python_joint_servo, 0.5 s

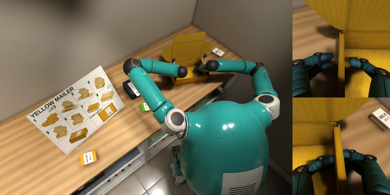R joints 94 52 -57 122 41 -107 168, 558 -130 12, 60 -17 -78, -6 -98 17, 5, tips 0 -22 129, 12 1 131, -12 0 131. L joints 133 61 -103 127 -129 74 15, 554 107 27, 66 2 -75, -1 -100 -4, 34, tips 0 26 129, 12 -25 130, -12 -25 130. Torso joints 325. Base. Camera -214 411 976, 52 -9 -85, -17 -98 0
right.servo_j([1.641, 0.906, -0.995, 2.128, 0.716, -1.865, 2.936])
right.gripper.move(0.005)
right.move_thumb(0.000, -0.022, 0.129)
right.move_index(0.012, 0.001, 0.131)
right.move_middle(-0.012, 0.000, 0.131)
left.servo_j([2.313, 1.061, -1.796, 2.219, -2.254, 1.297, 0.259])
left.gripper.move(0.034)
left.move_thumb(0.000, 0.026, 0.129)
left.move_index(0.012, -0.025, 0.130)
left.move_middle(-0.012, -0.025, 0.130)
torso.move(0.325)
base.move(0.000, 0.000, 0.000)

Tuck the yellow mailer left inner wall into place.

right.servo_j([1.628, 0.908, -1.021, 2.134, 0.668, -1.853, 2.945])
right.gripper.move(0.000)
right.move_thumb(0.000, -0.016, 0.127)
right.move_index(0.012, -0.005, 0.128)
right.move_middle(-0.012, -0.004, 0.128)
left.servo_j([2.327, 1.044, -1.806, 2.215, -2.247, 1.311, 0.262])
left.gripper.move(0.025)
left.move_thumb(0.000, 0.021, 0.129)
left.move_index(0.012, -0.020, 0.130)
left.move_middle(-0.012, -0.020, 0.130)
